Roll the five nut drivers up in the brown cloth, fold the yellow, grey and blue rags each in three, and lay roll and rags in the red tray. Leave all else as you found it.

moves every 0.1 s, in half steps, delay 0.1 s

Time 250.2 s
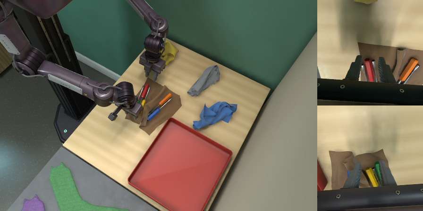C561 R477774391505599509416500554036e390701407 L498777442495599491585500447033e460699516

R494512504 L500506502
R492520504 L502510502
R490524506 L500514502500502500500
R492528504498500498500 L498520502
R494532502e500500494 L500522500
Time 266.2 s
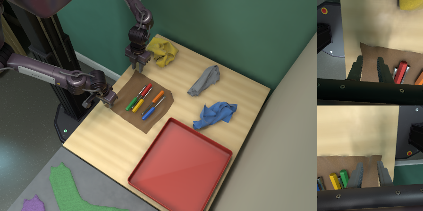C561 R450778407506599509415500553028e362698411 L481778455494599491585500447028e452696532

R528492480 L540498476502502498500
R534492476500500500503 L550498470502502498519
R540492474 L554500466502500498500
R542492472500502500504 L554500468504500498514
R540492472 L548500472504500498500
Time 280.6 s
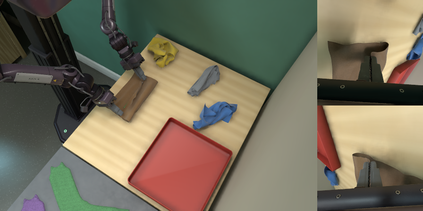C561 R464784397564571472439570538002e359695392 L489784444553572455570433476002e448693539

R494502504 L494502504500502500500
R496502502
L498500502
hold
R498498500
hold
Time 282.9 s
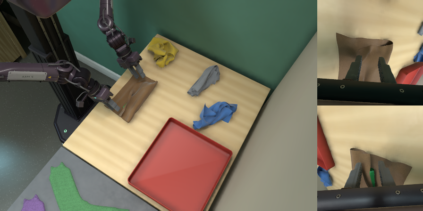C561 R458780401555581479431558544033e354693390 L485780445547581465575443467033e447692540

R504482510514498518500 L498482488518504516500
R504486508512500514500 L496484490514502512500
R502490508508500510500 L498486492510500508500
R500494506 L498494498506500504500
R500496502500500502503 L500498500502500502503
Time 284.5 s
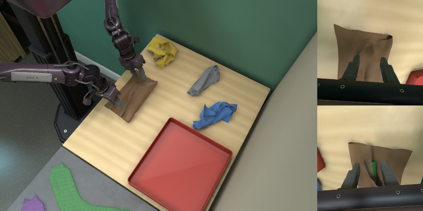C561 R462775403538592491422537550041e357694392 L485776441532592479581462456041e449695535

R540494498512500514500 L502496492504502510500
R538494498512498516500 L504498494506504510512
R534496498512498516500 L504498494506504510500
R530498498514500514500 L502498494506504512508
R526500498514500514500 L502498492504504514500
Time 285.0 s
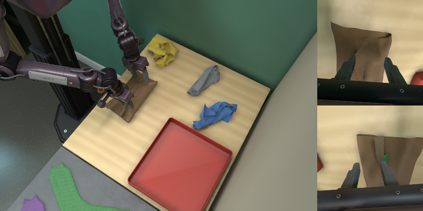C561 R473774403525597502417520552041e370700401 L486775439523596483583472452064e446696531

R522502496512500514503 L502500492504504514510
R520508494512500514500 L504502492506504516500
R516516496510500514500 L504502492506506516509
R510520498508500510500 L504502492502504516500
R504520498506500506500 L502504494502502516510
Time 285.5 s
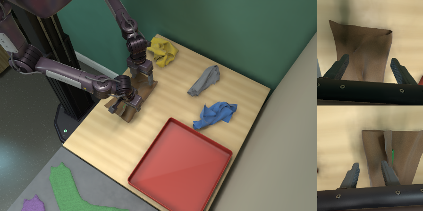C561 R479777402512598513416503554044e386702410 L488776437508599486584486447085e439699521

R498520500 L500504494500502516500
R496518502500500502510 L500506496500502514503
R496510502 L500504498500500510500
R496502502500500500510 L500504498498500504503
R492500504 L500504500498500502500
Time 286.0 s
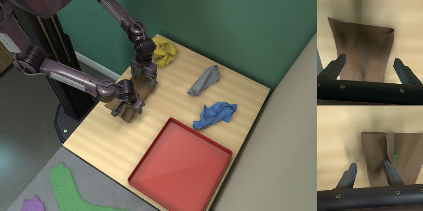C561 R479782402509598515416500554060e390701409 L488777436495599486584497446101e434701509

R490500508500500500510 L498502500500500504503
R488500508 L500500500
R486500508500500500510 L500502500500500502503
R486500508 L498504500500500502500
R486500508500500498507 L498504500498500502500
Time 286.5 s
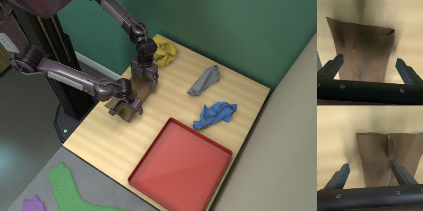C561 R476782404509598515416500554084e388702410 L489778436492599486584499446107e434701507

R488500508 L500502500498500502500
R488500508500500500506 L498502500
R488500508 L498504500
R488500508500500500506 L500506502
R490502506 L500504502
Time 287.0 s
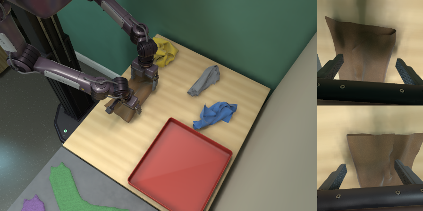C561 R473782405510598515416500554103e384702410 L488780435491598485584499446107e434701506

R490502506 L498504502
R490500506 L498502500
R492500504 L498502500
hold
R500500502500500500503
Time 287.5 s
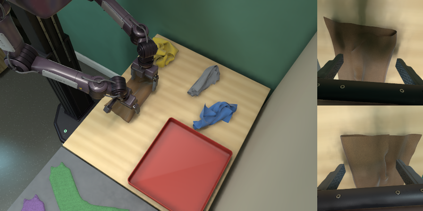C561 R471783407510598515416500554104e382702411 L488781435491598485584499446107e434701506

hold
R500498500
R498498500
hold
hold
R498502500 L498504500
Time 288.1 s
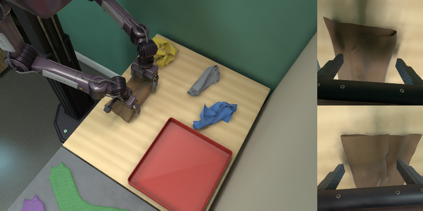C561 R471783407510598515416500554107e382702411 L489781435491598485584499446107e434701506

R498506502 L500510500
R498512502 L500516502
R496514500 L498522502
R496514500 L498522500502500502500
R498512502500500500495 L500516500502500502496
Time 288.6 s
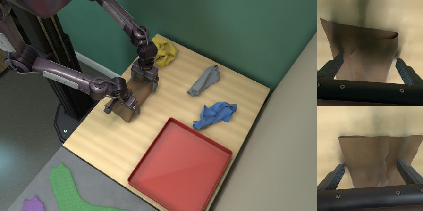C561 R471785407510598515416500554107e382702410 L489784435491598485584499446107e436701506

L500508500
R498502500500500500490 L500504500500500500490
L500500500
R500498500500500500485 L500498500500500500495
R502498500 L502498500
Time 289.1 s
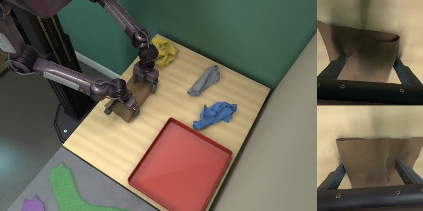C561 R471787407509598515416500554096e383702409 L489787435490599486584501446097e438701505

R502498500500500500494 L502498498498500498494
R502498498 L502498498
R502498498500500500495 L502500498500500500495
R502500498 L504500498
R502500498498500500495 L504498498500500500494
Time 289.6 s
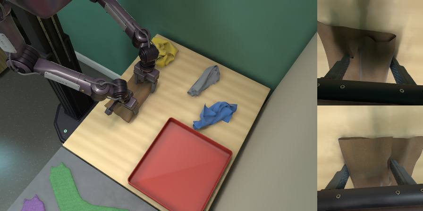C561 R472787406509598515416500554081e384702409 L490787435491598486584500446081e438701504

R504498498 L504498496
R504498498500500500495 L504498496500500500496
R504500498 L504498498
R504500496500500500497 L504500498500500500497
R504498496 L502500498
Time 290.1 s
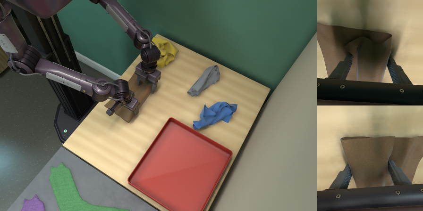C561 R473787406509599515416500554071e385702409 L492787434490598486584500446071e439701503

hold
R500498500 L500498500
hold
hold
hold
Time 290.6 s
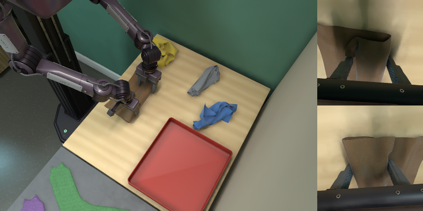C561 R474787405509599515416500554068e386702408 L492787433490598486584500446068e440701503

hold
R500500500500500500497 L500498500500500500496
hold
R500498500500500498504 L502500498500500500493
R502498498 L502500498
R502498498500500500497
L500498500500498498495
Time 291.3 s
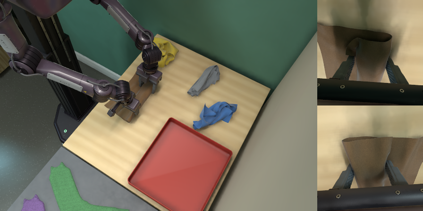C561 R475787404510598515416500554059e386702408 L493787433490598486584501446062e441702502

R500500500500500500497 L502500500500498498492
R500500500 L502500500500500500500
R502498498500500500496 L500500500500500500495
R502498498 L500500500
R502498498500500500497 L500502500500500500493
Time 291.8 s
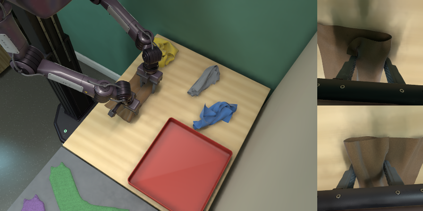C561 R475787404509598515416500553053e387702408 L494787432491599486585500447055e441701502

R502498500 L502502500
R502500500500500500496 L502500498500502500496
R502500500
R502498498500500500497 L500498498500500500496
R502498498 L502498498
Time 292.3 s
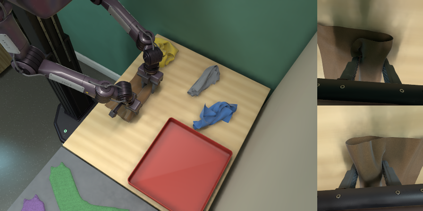C561 R476787404509598515415499553044e388701408 L494787432490599486585501447042e442702501

hold
hold
hold
hold
hold
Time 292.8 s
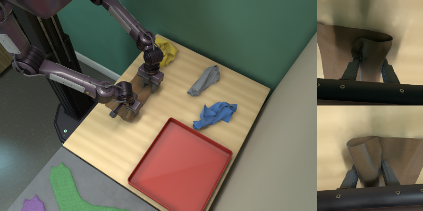C561 R477787403509598515415499553044e389701408 L495787432490599486585501447041e442702501

R498496500 L498496500500500500497
R498496500500500500497
hold
R500498502500500500496 L498498502500500500495
hold
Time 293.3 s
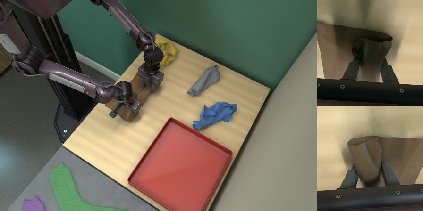C561 R476787403509598515415499553044e389701408 L495787432490599486585501447036e442702501

R498500500500500498497 L500500500498500498497
R498500500
hold
hold
hold
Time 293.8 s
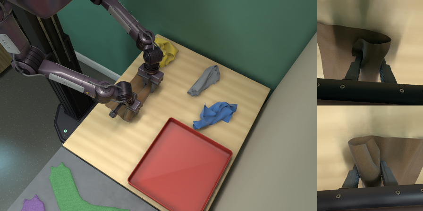C561 R477787403510598515415500553039e389701408 L495787432491598485585500447034e442702501

hold
hold
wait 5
R498500500498500498500 L496500502498502498497
R498500500494500494497 L496502502496502494496
R498500500492500490496 L496502504494500490500
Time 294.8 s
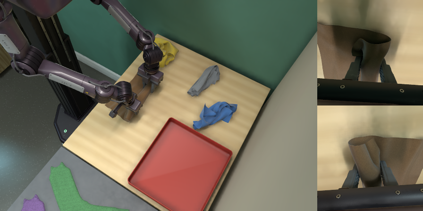C561 R477787403511598514416501553039e388701408 L495787432492598484584498446034e441702501

R498500500490500486508 L496502504492500486500
R498498502490500484500 L496502504490500484500
R498496502488500484500 L496500502488500484500
R498496502488500482500 L496498502488502482500
R498494502490500482500 L496498502488502482500
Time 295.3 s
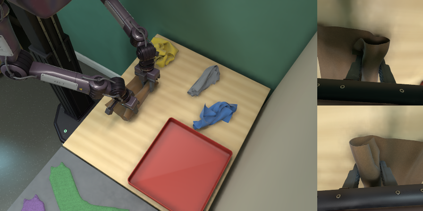C561 R476786403524597504417518552038e380701403 L494786432505597476583482447031e439701510

R498494502490500482500 L496496502488500482500
R498494502488500482500 L498496502488500482500
R498494500488500482490 L498496502488500482500
R498496500488500482500 L498496502488500482500
R498494502488500482500 L498496502490500482500
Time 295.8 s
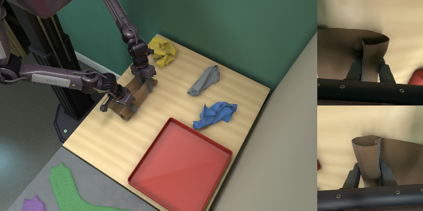C561 R476785404540592495421537550037e372700398 L494785432521591466578463450031e437699520

R496494502488500482500 L498496502490500482500
R498496502488500482500 L498496502488500482500
R496496502488500482503 L498496502488500484500
R496494502488500482500 L496498502488500484500
R498494502490500482500 L496496502488500482500
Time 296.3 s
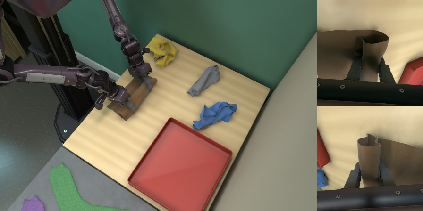C561 R476784404553584486428553545033e367698395 L493784432534584458572448454030e436698527

R498494502490500484500 L496496504488500482500e484496508
R494496504488500484500 L498498502488500482500
R494496504488500482500 L498498502488500482500
R496496504488500482500 L496498502490500482500
R498496502490500484500 L496498504490500484500
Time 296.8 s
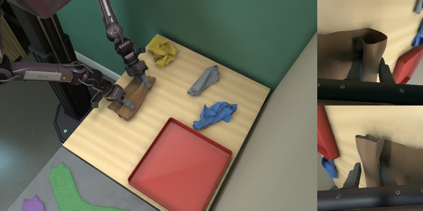C561 R475783405567571477439570538036e365698396 L493783433548571448560430461030e432696529

R498498502494500490500 L496498502492500490500
L498500502
hold
L498498500
R500498500500500502505
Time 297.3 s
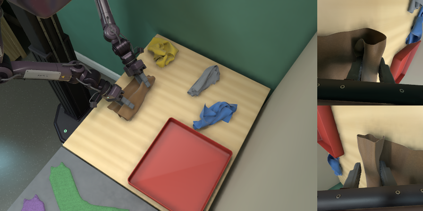C561 R475782405571566475444575536036e365698397 L492783433552565445556425464030e431696530

R502496498502500504500
R504494496506500508513
R506492494510500512500
R508494494512500516519
R508498494514500520500
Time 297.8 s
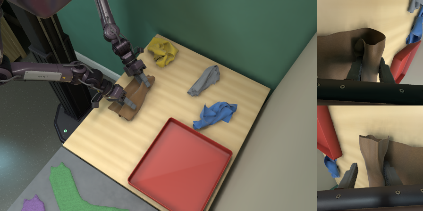C561 R476781404566572478438568540055e365698396 L492783433552566445556425464030e431696530

R508502496514500522503
R508502496514498522500 L500500502
R506502496514498520503
R506504496514500520500
R504506498514500522500
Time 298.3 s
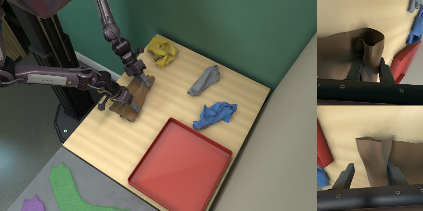C561 R478782402550586489426549546064e369699394 L492783433552565445556425464030e431696530

R504506498514500522500
R502506498514500522500
R500506500514500522500
R502506500514500520500
R500508500514500520500
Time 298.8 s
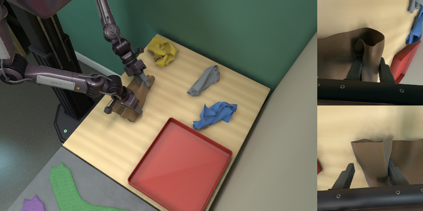C561 R479784402531595501418526552064e377701398 L492783433552565445556425464031e431696530

R500508500514500520500
R500508500512500520500
R500506500510500518500
R500504500508500514500
R498502500506500508500
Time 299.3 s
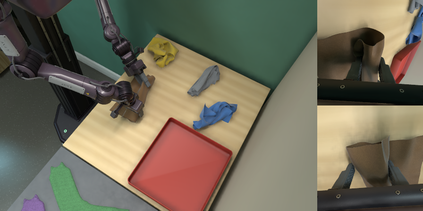C561 R480787401513598512416505553064e388701403 L492783433552565445556425465031e431696530

R498500502
hold
hold
L498500500
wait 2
R498500500498500498500
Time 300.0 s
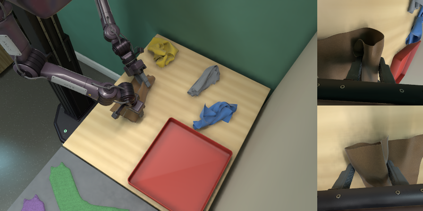C561 R480787402511598514415502553064e391701404 L492783433552565445556425465031e431696530

R498500500498502496500
R496500500498502496497
R496500500498500496500
R496500502498500496500
R496500502498500496500
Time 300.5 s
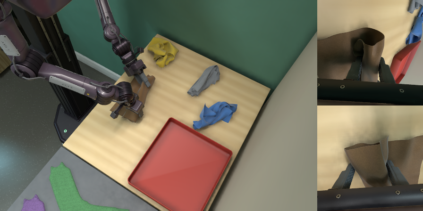C561 R479787402514598512416505554062e389701404 L492783433552565445556425464031e431696530

R496500502498500496497
R494500504498500498500
R494500504498500498497
R494500504498500496500
R494500504496500494497
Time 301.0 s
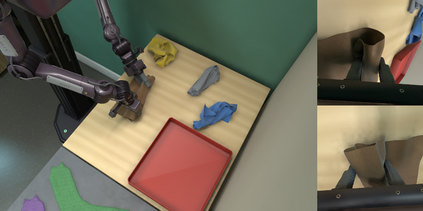C561 R478787402517598510416509553055e386701403 L492783433552565445556425464031e431696530

R494500504496500494500
R494500502496500494497
R494500502496500494500
R496500502496500492497
R496500504496500492500
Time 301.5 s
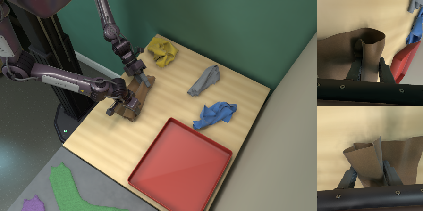C561 R477786403522597507417515553049e382701402 L492783433552565445556425464031e431696530

R496500502494500492497
R494500502492500490500
R494502504494500490500
R494502504494500490500
R492502504492498490497
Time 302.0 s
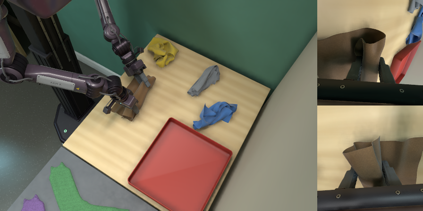C561 R477786403530595502419525553047e377701399 L492783433552565445556425464031e431696530

R492502504492498490500
R492504504494500488500
R492504504492500488500
R494504504492498490497
R494504504492498490500
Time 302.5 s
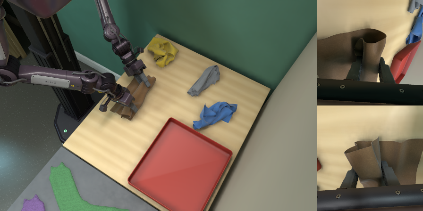C561 R476785404539592496421536551044e372700396 L492783433552565445556425464030e431696530

R496504502494500490497
R496504500496500492500
R498504500496500494497
hold
R500504500500500500497
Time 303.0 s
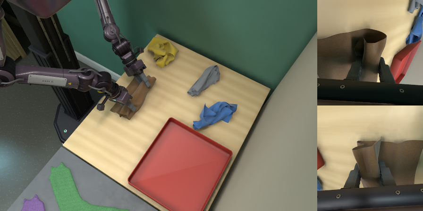C561 R475785404546589492424544548034e369699394 L492783433552565445556425464030e431696530

R500504500500500500500
hold
hold
hold
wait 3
R500502500498500496500 L498498500
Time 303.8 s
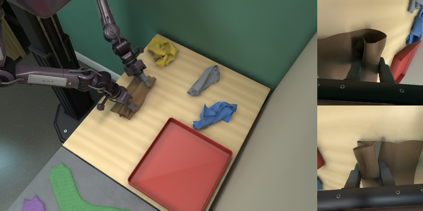C561 R475785404546589492424544548033e369699394 L492783433552565445556425464030e431696530

R500502500496500494500 L498498500500500498500
R500500500494500490500 L498498500498500496500
R498500500490500486500
R498498500488500482500 L498500502498500498500
R498498500488502482497 L500500502498498496500
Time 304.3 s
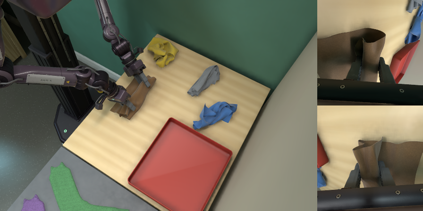C561 R475784405553584487428553545033e368698393 L492783433553564445555424465031e431696529

R498498500488502482500
R498498500488500482500 L498500500498500496500
R498498500488500482500
R496498500488500482500 L498500502498500496500
R496498500488500482500 L498500502498500496500
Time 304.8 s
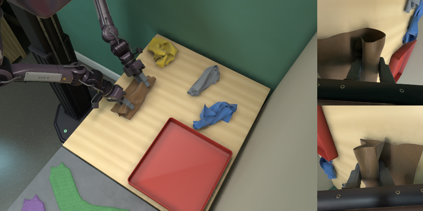C561 R475783405566572479438568539031e366698394 L492783433556561444553422467030e430696529

R496498502488500482500 L498498502498500496500
R496498502490500484500 L498498502496500494500
R496498502490500486497 L498498502496500494500
R496500502492500488508 L498500500498500496500
R498500500494500490500
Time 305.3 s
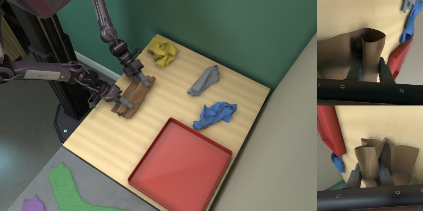C561 R474783405576559473449580532031e366698397 L492782433559557442549418469030e430696529

R498500500
hold
hold
hold
hold
